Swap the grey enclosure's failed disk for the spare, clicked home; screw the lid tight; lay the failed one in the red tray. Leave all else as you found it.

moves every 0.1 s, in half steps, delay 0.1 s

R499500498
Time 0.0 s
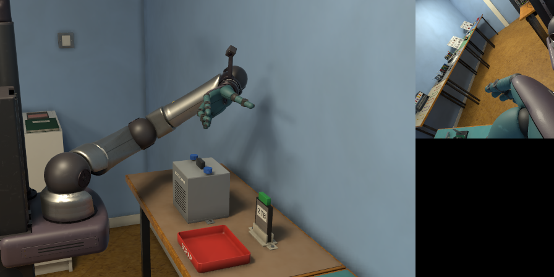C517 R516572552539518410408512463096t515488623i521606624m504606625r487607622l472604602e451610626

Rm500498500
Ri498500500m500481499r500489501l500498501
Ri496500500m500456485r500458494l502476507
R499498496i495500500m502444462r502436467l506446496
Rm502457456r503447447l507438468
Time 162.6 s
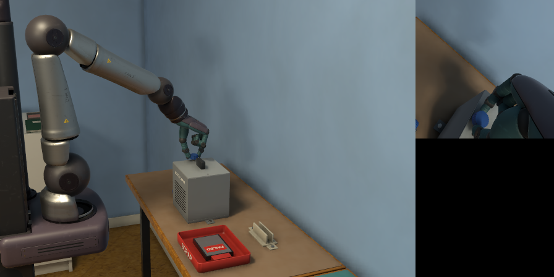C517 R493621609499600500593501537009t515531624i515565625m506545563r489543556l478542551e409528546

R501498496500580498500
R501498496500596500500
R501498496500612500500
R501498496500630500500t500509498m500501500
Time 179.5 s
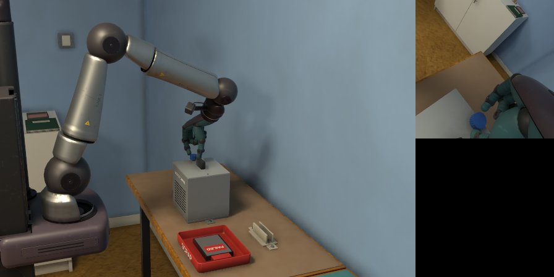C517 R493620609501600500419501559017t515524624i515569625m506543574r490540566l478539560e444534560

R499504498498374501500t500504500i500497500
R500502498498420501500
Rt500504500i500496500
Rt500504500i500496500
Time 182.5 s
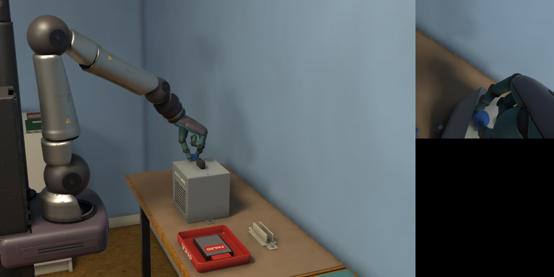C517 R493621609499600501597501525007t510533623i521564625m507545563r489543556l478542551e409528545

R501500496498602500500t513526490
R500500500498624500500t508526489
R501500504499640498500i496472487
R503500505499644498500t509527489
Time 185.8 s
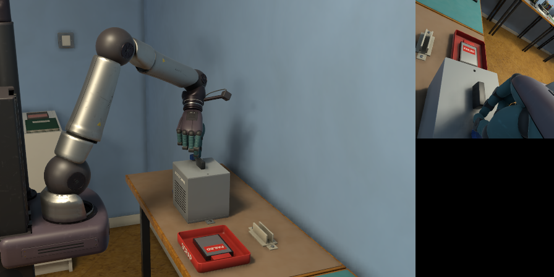C517 R495621605501600498493498400000t522545620i516557622m506543574r490540566l479539559e443536571

Rt477451501i498536503
Rt478451502i498539503
Rt480451502i498541502
Rt480450502i499543502
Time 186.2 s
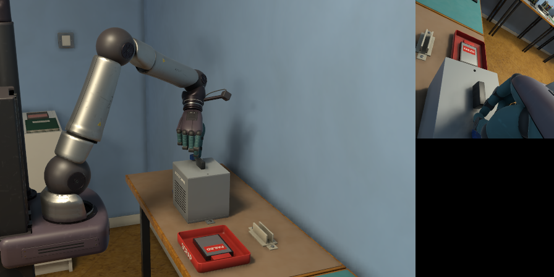C517 R495621605501600497493497400000t522545620i516559622m506543574r490540566l479539559e443536571

Rt481459499
R500500492t502509500i500505500
R501484494t508523502i500477502
R501474496502496500500t508524501i500472501
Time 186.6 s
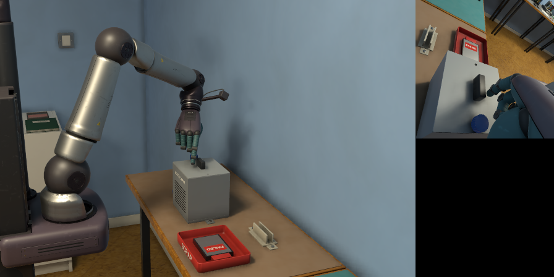C517 R494621607500600499495499400050t507504624i515596625m506543574r490540566l479539559e443536571

R498466500500490500500t506514500i500479500
R497468505500472500500t504506500i500490499
R493476511502444500500i500495499
R490486516502424500500
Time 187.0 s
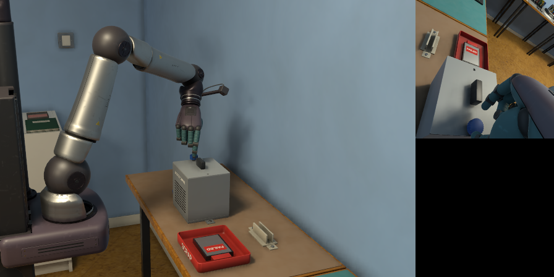C517 R494617607500600500501500400020t514523624i515572626m506543574r490540566l479539559e441535569

R490492516502420500500i500499500
R490496514500434500500
R496498507500458500500
hold
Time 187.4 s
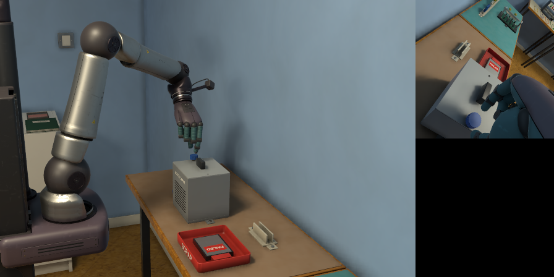C517 R493615610500600500541501409018t515524625i515570626m506543574r490540566l479539559e434532565

hold
hold
hold
R500510490500504500500
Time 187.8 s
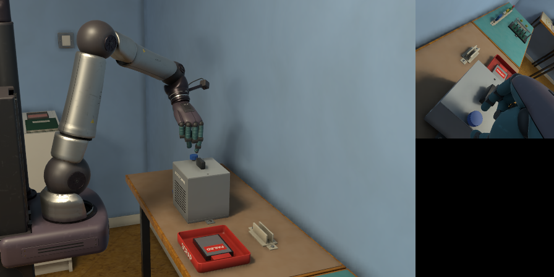C517 R493615611499600500549500413018t515524625i515571626m506543574r490540566l479539559e433532564

R504522483500506498500
R504532483
R503534488t500506500i500493500
R500524494
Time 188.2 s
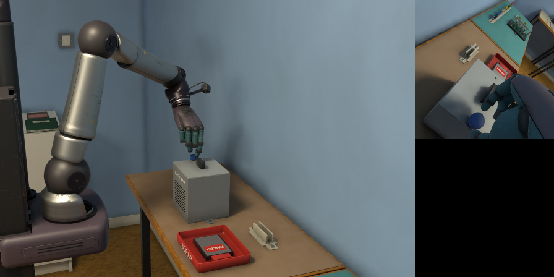C517 R493619609500600500547500411018t515524625i515570626m506543574r490540566l479539559e434532564

R499512496500498500500t500506500i500493500
Rt500504499i500495499
Rt501514496i502485495m500501498r500500498l500501498
Rt502523492i504477491m501500497r500500497l501500497
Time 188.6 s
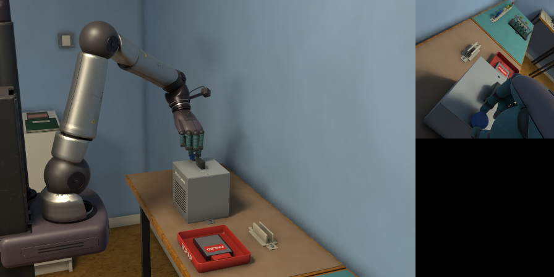C517 R493621609500600500547500412010t515529625i515564626m506543573r490540566l478539559e434532564

Rt502521493i504479492l501501497
Rt502523492i504478492m500500497r500500497l501501498
Rt502524491i504477491m500500497r500500497l501500498
R499498498500514500500i503477491m500500497l500500498
R499498498500536500500t501522492m500500497r500500497l500500498
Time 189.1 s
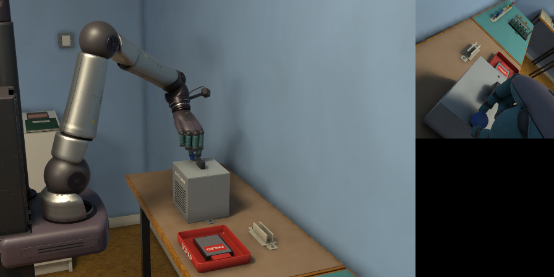C517 R493621609500600500546500411008t516530624i518564626m506543568r491540561l479540555e435532565

R499498498500556500500
R499498498502568500500t502518494i502482493m500500497r499500497l500501498
R499498498502572500500m500500497r499501498l500501498
R497498497500574500500t507519493i502482493e541522525
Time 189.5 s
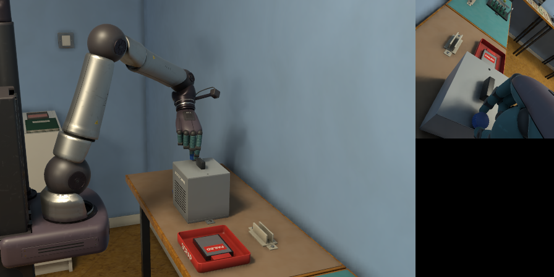C517 R494621609500600500518500402008t511530624i516563625m507544566r490540558l479541553e438534568

R496498499500562502500t510523492i503479492m500501498r500501499l500501498
R494498499500540502500t512527490i503477490r500501499
Rt514527490i503476490m500501499
Rt515527490r500501499
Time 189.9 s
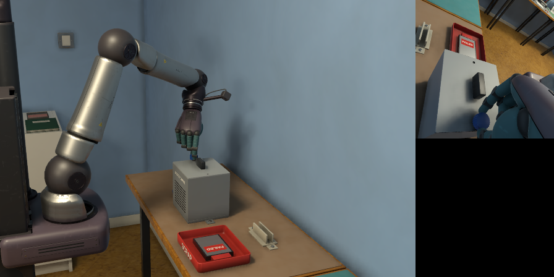C517 R494622608500600500487500401008t507530623i517562625m507545563r490541557l478542551e444537572

Rt516528489r500502499
hold
R499498498502498500500
R499498498502488500500t516527490i499475489
R499498498500476500500t512520493i498479491
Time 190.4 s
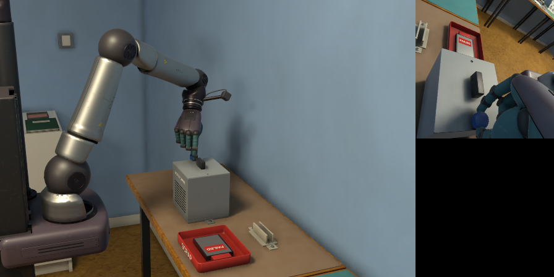C517 R493622609500600500487500401007t509531623i521562625m507545563r490543556l478542551e444537572

R499498498500476500500t504507498i499493498
Rt500499500i503501500
Rt500498500i504503501
Rt500497500i502504500
